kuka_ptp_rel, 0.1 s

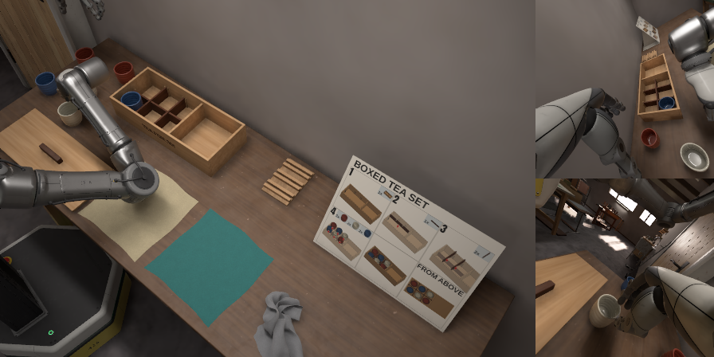R joints 52 25 -42 126 82 -77 -11, 434 94 124, -5 20 -98, -26 94 21, 21, tips 15 32 134, 26 69 136, 7 69 136, -11 44 72. L joints 72 74 -42 118 98 -72 13, 599 221 303, 0 0 -100, -64 77 0, 104, tips 9 10 133, 25 -112 135, 6 -113 135, -11 -113 131. Torso joints 636. Base. Camera 181 -1182 1300, 36 43 -83, 75 -66 -2

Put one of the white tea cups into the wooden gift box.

R: PTP_REL {A1 -0.92, A2 -0.24, A3 -0.99, A4 0.18, A5 -1.25, A6 0.45, A7 -0.24}
R: GRIP(21.3)
